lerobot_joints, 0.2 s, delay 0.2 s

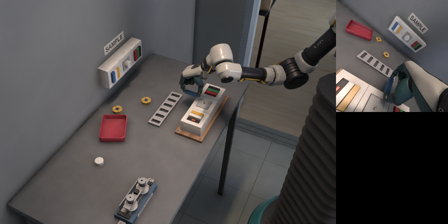R joints 13 18 98 -9 -85 45, 480 -404 96, 0 -1 -100, 69 -72 0, 30, tips 15 14 124, 15 73 126, 7 45 63, -10 43 56, -22 42 51. Torso joints 440. Base. Camera 919 647 1042, -23 -70 -68, -95 31 0
{"j1.pos": 13.3, "j2.pos": 17.9, "j3.pos": 98.2, "j4.pos": -8.9, "j5.pos": -85.2, "j6.pos": 44.9, "grip.pos": 31, "thumb_x.pos": 15.1, "thumb_y.pos": 13.7, "thumb_z.pos": 124.5, "index_x.pos": 15.1, "index_y.pos": 73.0, "index_z.pos": 125.6, "middle_x.pos": 6.7, "middle_y.pos": 44.8, "middle_z.pos": 63.1, "ring_x.pos": -10.0, "ring_y.pos": 42.5, "ring_z.pos": 56.0, "little_x.pos": -21.9, "little_y.pos": 42.3, "little_z.pos": 50.8, "t1.pos": 440.4, "forward.pos": 0.0, "left.pos": 0.0, "turn_left.pos": 0.0}

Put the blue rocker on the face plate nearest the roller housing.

{"j1.pos": 18.8, "j2.pos": 1.2, "j3.pos": 94.6, "j4.pos": -24.8, "j5.pos": -85.9, "j6.pos": 41.1, "grip.pos": 15, "thumb_x.pos": 16.2, "thumb_y.pos": 24.7, "thumb_z.pos": 123.4, "index_x.pos": 16.3, "index_y.pos": 62.6, "index_z.pos": 124.1, "middle_x.pos": 6.7, "middle_y.pos": 44.8, "middle_z.pos": 63.0, "ring_x.pos": -10.4, "ring_y.pos": 42.4, "ring_z.pos": 56.3, "little_x.pos": -21.5, "little_y.pos": 42.3, "little_z.pos": 50.6, "t1.pos": 440.4, "forward.pos": 0.2, "left.pos": 0.1, "turn_left.pos": 0.0}
